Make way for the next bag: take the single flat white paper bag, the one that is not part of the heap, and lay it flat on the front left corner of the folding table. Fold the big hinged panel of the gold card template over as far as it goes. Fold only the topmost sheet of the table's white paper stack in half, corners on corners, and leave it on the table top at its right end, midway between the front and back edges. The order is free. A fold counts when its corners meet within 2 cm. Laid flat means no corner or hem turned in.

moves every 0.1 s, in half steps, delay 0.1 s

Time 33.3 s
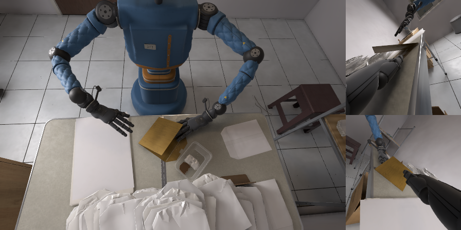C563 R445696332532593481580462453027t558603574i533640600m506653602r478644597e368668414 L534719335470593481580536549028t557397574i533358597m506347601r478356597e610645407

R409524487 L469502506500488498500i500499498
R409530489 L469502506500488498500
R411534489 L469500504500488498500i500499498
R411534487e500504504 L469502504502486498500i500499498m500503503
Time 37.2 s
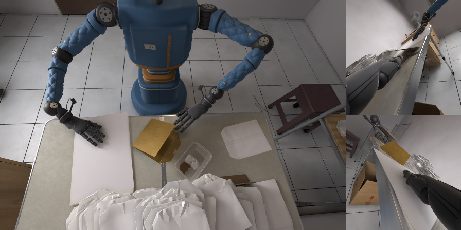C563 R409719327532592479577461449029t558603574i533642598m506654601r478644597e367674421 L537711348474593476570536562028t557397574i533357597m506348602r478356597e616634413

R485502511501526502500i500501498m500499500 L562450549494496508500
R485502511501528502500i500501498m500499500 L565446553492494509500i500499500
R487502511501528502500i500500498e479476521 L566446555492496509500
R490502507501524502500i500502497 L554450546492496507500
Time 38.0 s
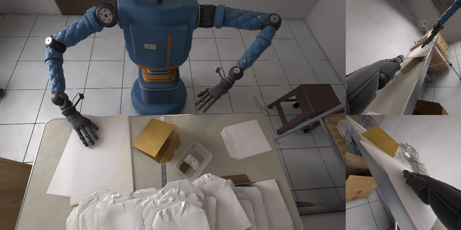C563 R405719329524592470558462428030t558603574i534644595m506654600r478645596e359667431 L558693364466588466562548562028t557397574i533358598m506347601r478356597e634631449

R497498505500510500500i500499502r500498501 L518476517497498503500
R499498504502512499500i500499502m500498503 L521466519497496503500
R499500503503518501500i500498504m500498503r500498501 L522444522495494504500
R501500504501522502500m500497503 L524426522492492507500
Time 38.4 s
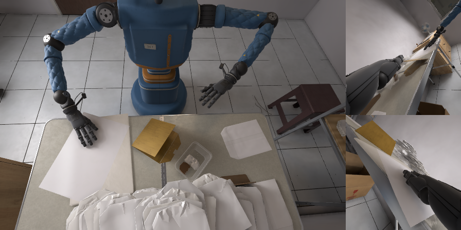C563 R405719329521592468551462423030t558603574i533644594m506654600r478645596e358665432 L562686368464585463560552561027t557397574i533360600m506347601r478356597e635636459

R503500503500522500500 L521424519492492507500e499540555
R505500503502520499500m500497503r500498502e504518505 L516430516492494507500e497514537
R509500501502520499500m500497503r500499502 L511430515492494509500e496506528
R510502499503524501500r500499502 L513420515490492509500e497506530
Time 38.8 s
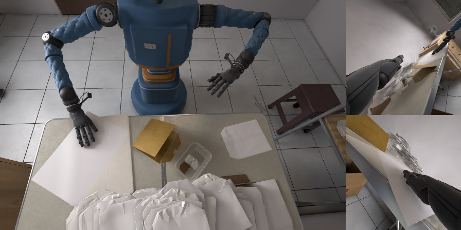C563 R406719330516592465538461416029t558603574i533643596m506653601r478644597e357663434 L567671371462581455553559561027t557397574i533360600m506347601r478356597e635645473

R512500498503528501500r500499502 L515416514490492507500
R514500498503530501500m500497503 L509452510495496504500
R513502496503530501500r500499501e535568504
R513502496502530499500m500497503e539566498
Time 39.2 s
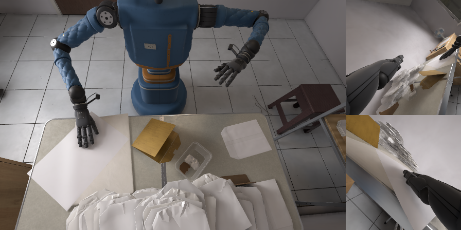C563 R408719329508592462521462410029t558603574i533643596m506653601r478644597e360674436 L569657373460577450548564560027t557397574i533360600m506347601r478356597e634647479

R514502498502530499500
R514500498503530501500
R516500497503528501500m500498504r500500501
R516500497502528499500
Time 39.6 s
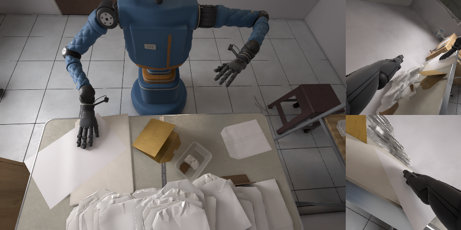C563 R411719327500592461500461408029t558603574i533643596m506653601r478644597e369687436 L569658373460577450548564560027t557397574i533360600m506347601r478356597e635647479

R516500497502528499500
R516500497503528501500m500498502r500499500
R516502497503530501500m500498503
R515502495504530499500m500498502r500500499
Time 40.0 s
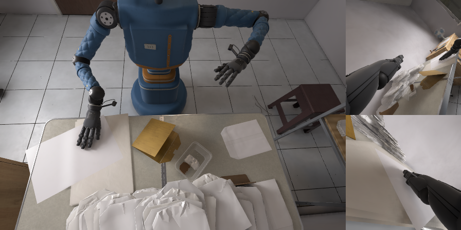C563 R414719326492592462480461410029t558603574i533643596m506653602r478644598e379696433 L569658373460577449548564560027t557397574i533360600m506347601r478356597e634647479

R516502497504528499500m500497503
R516500497502528499500m500498501
R518500496502528499500m500497502
R517502495502528499500e550510467
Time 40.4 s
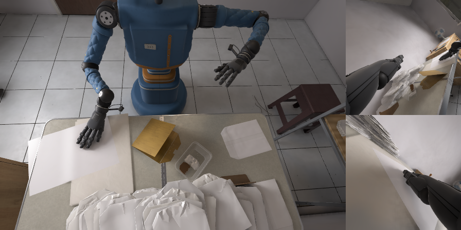C563 R418719325484592465458462418029t558603574i533643596m506653601r478644597e394703426 L569658373460577449548564560027t557397574i533360600m506347601r478356597e634647479

R515500495503528501500m500497503
R515500495502528499500
R514500498502524499500
R506500500
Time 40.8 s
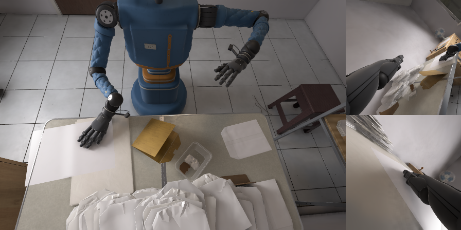C563 R421719324476592470442462428029t558603574i533643596m506653601r478644596e404705420 L569658373460577449548564560027t557397574i533360600m506347601r478356597e634647479

R501500502502504499500m500497504
hold
Ri500500499
R498500501
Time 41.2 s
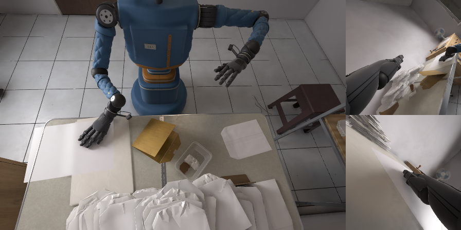C563 R422719324476592470441462429029t558603574i533643596m506653601r478644597e405705419 L569658373460577449548564560027t557397574i533359599m506347601r478356597e634647479

Ri500499500m500497504
L494496502
hold
hold
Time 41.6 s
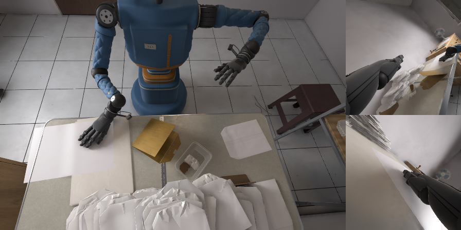C563 R422719324475592470441461429028t558603574i533642596m506653601r478644597e405705419 L569657373460576449548564560027t557397574i533359599m506347601r478356597e635646479

R501500502501498497500i500501500m500498503
R503500503501496497500m500497503
R504500505502494499500
R504496505502494499500m500497503
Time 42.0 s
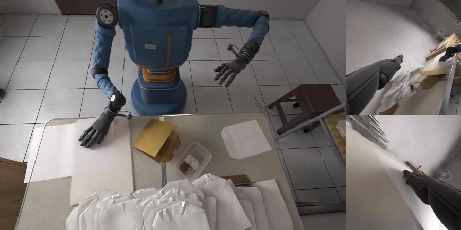C563 R422719324476592470442462428029t558603574i533643596m506653601r478644597e405705419 L569657373460577449548564560027t557397574i533359599m506347601r478356597e635646479

R501480504m500496504
R499460503501500497500
R493450498501504496500m500500499
R485452492503510495500m500503497
